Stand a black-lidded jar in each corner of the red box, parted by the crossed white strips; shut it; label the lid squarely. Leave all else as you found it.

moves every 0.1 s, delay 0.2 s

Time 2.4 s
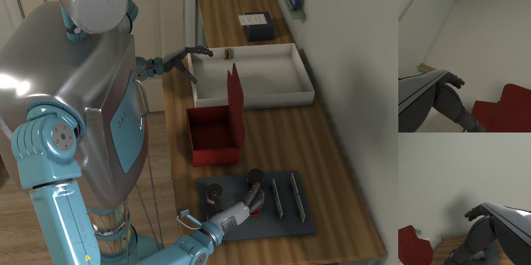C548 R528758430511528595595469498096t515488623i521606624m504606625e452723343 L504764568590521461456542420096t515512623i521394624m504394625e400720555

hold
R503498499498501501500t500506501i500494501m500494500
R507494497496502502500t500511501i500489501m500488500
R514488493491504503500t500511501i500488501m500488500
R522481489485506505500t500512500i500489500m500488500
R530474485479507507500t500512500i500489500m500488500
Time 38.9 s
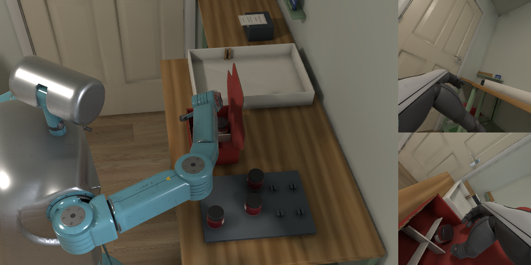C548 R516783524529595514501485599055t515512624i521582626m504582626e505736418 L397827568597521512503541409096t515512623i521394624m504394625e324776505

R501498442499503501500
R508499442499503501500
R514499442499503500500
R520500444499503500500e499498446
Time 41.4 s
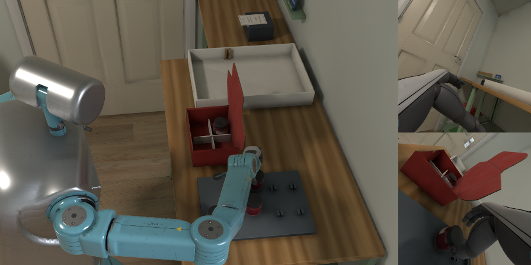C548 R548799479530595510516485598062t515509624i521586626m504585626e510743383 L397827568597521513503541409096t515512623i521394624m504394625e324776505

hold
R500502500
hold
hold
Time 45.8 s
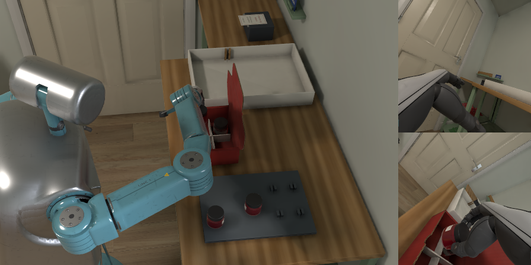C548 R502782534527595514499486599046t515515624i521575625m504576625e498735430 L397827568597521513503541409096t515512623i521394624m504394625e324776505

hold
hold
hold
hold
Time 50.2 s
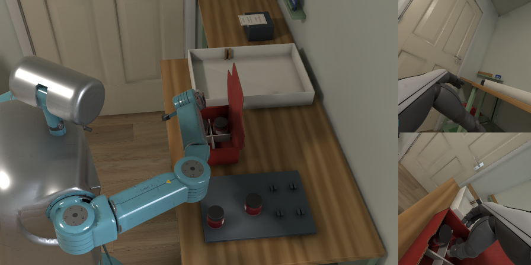C548 R504785528528595513501487599056t515511625i521581626m504582626e502741424 L397827568597521512503541409096t515512623i521394624m504394625e324776505

R508505445496504501500
R508506444496504501500
R507505444495504501500e510496452
R507505444495504501500m500499500e506494453
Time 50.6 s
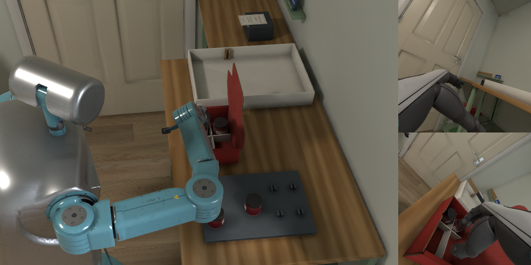C548 R508785503528596506507492599055t515512625i521581626m504582626e509742405 L397827568597521512503541409096t515512623i521394624m504394625e324776505

R508505444495504501500e503496453
R508505444496504501500e500498451
R508505444496504501500
R508504445495505501500
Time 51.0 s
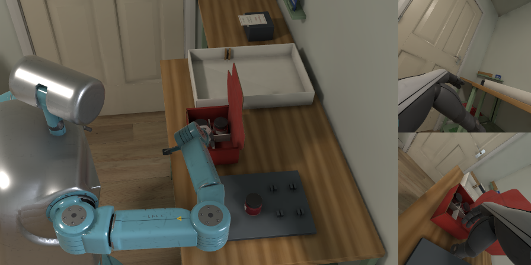C548 R511787480527596499513497599055t515512625i521581626m504582626e510740385 L397827568597521512503541409096t515512623i521394624m504394625e324776505

R507504445495505501500
R507505446496504500500
R507505450496503500500
R506504457496503501500e484496463
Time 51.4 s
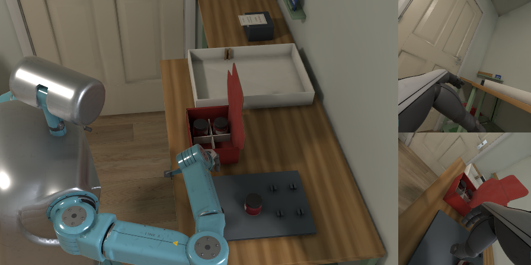C548 R514789460526596493518502598054t515512625i521581626m504581626e507740365 L397827568597521512503541409096t515512623i521394624m504394625e324776505

R504502470e488495476
R502501481498502500500
R501501491
hold
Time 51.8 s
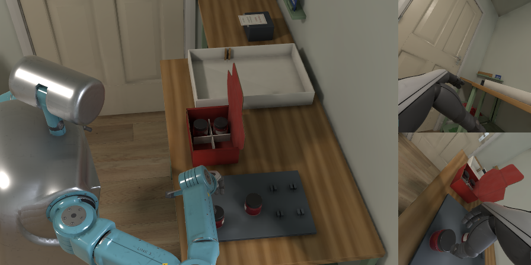C548 R516790443526596488522506597054t515512625i521581626m504581626e502739353 L397827568597521512503541409096t515512623i521394624m504394625e324776505

R500500500
hold
hold
R500504500t500496500i500504500m500504500
R500508500
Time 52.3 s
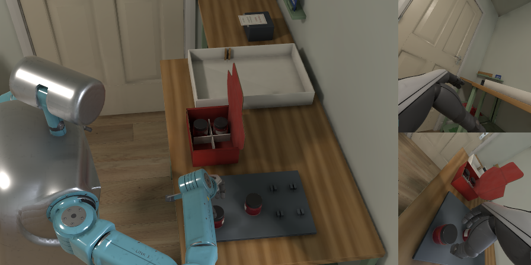C548 R516790442526596487523507597054t515512625i521581626m504581626e501739352 L397827568597521513503541409096t515512623i521394624m504394625e324776505

R500513501
R499517501
R499519501
R500518500
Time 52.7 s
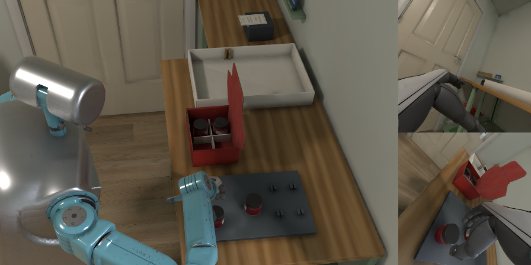C548 R516794443526596487523507597062t515509625i521585626m504585626e501741353 L397827568597521513503541409096t515512623i521394624m504394625e324776505

R500513500
R500508500
R500504500
R500502500
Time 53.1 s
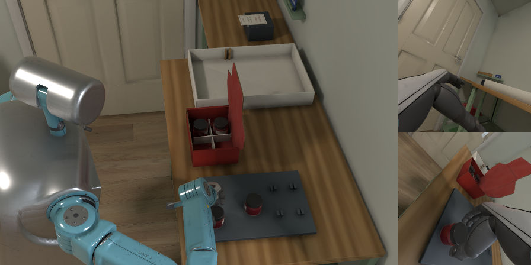C548 R516800443526596487523507597062t515508625i521585626m504585626e501744353 L397827568597521513503541409096t515512623i521394624m504394625e324776505

hold
hold
hold
hold
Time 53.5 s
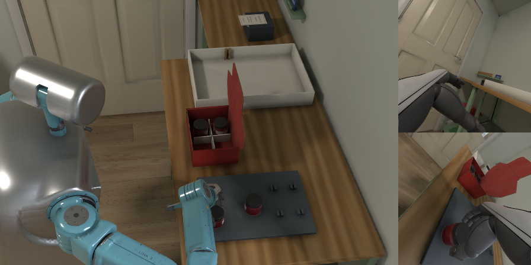C548 R516801443526596487523507597062t515509625i521585626m504585626e501745353 L397827568597521513503541409096t515512623i521394624m504394625e324776505

Rt501503500i500499500m500497500
Rt501505500i500496500m500495500
Rm500494500
Rt500504500i500496500m500494500
Rt500504500i500496500m500494500
Rt500504500i500495500m500494500
Rt500499500i500495500m500497500
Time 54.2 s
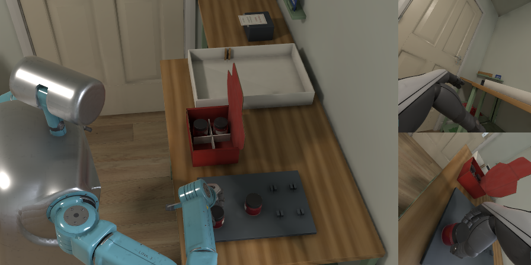C548 R516801443526596487523507597051t515513625i521581626m504578626e501745353 L397827568597521513503541409096t515512623i521394624m504394625e324776505

Ri500498500m500499499
Rt500507499i500497499m501497498
Rt501514498i500494498m501495498
Rt501519497i500491498m500494498
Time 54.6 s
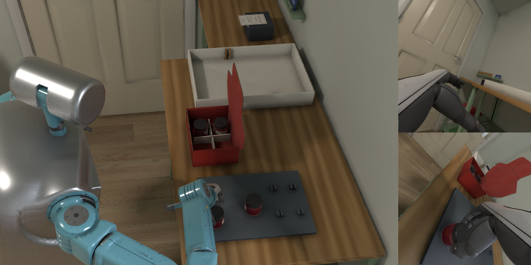C548 R516801443526596487523507597049t515512625i521577626m504575626e501745353 L397827568597521513503541409096t515512623i521394624m504394625e324776505

R500499500t501517498m500494499
R500496500i499490499m500493499
R500490502
R501484506
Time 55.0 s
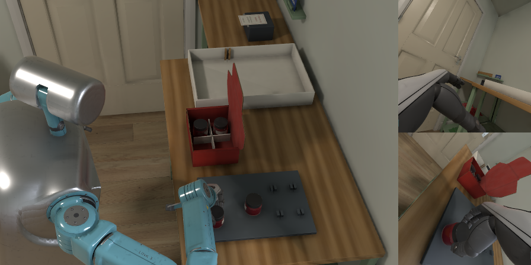C548 R516801443526596487523507597046t516515624i521577625m504575625e501744353 L397827568597521513503541409096t515512623i521394624m504394625e324776505

R501478515500499500500
R502473525500498500500
R502473537500497500500e515484535
R503475546500497500500e516484544
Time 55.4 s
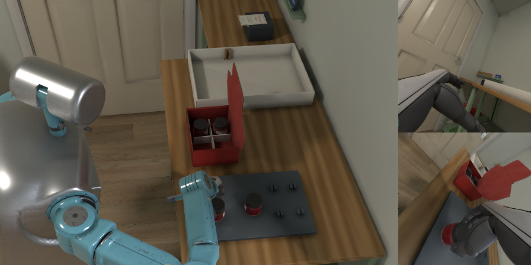C548 R517793448526596488521507597046t516515624i521576625m504575626e504741358 L397827568597521513503542409096t515512623i521394624m504394625e324776505

R504479551500496500500e514487549
R505481553500496500500e511490551
R505483553501496500500e507492551
R505486554501497500500e503492552
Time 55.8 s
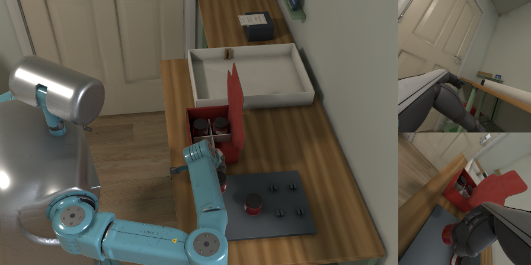C548 R518784468526596488516508598046t516515624i521576625m504575626e510735378 L397827568597521513503541409096t515512623i521394624m504394625e324776505

R507490555501496500500
R508494556500496499500
R508500555500496499500
R508503554501497499500
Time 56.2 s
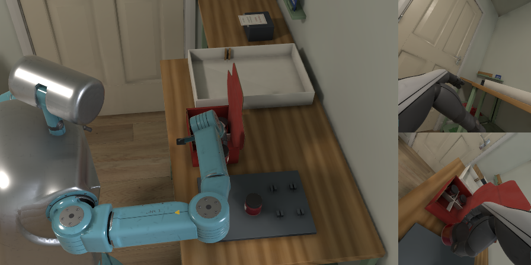C548 R521779494526596490510508599046t516515624i521576625m504575626e509733400 L397827568597521513503541409096t515512623i521394624m504394625e324776505

R508505549501497500500
R508505542501497500500
R506505530
R504504519501499499500
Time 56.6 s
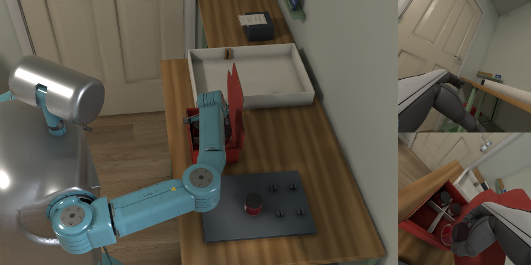C548 R523781512526596491506507600046t516515624i521576625m504575626e503736421 L397827568597521513503541409096t515512623i521394624m504394625e324776505

R503502509
R502501503500499499500
hold
hold
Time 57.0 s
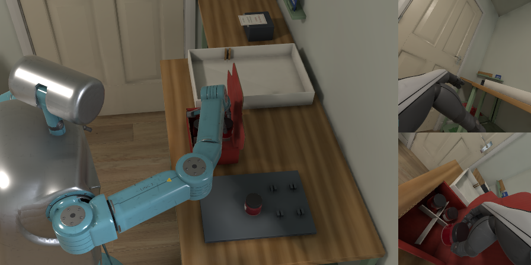C548 R524782517527596492505507600046t516515624i521576625m504575626e500737426 L397827568597521513503541409096t515512623i521394624m504394625e324776505

hold
R500503499
R499509498
R499518497
R500527498t500517497e502511497
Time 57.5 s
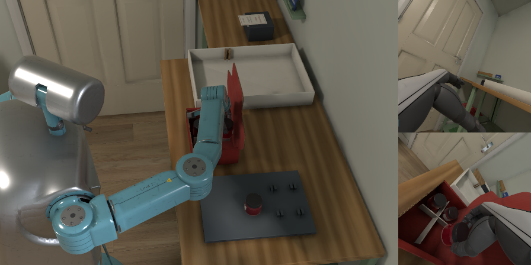C548 R524784517527596492505507600046t516515624i521576625m504575626e501738426 L397827568597521513503541409096t515512623i521394624m504394625e324776505

R500533498
R500534499
R500530500
R500524500
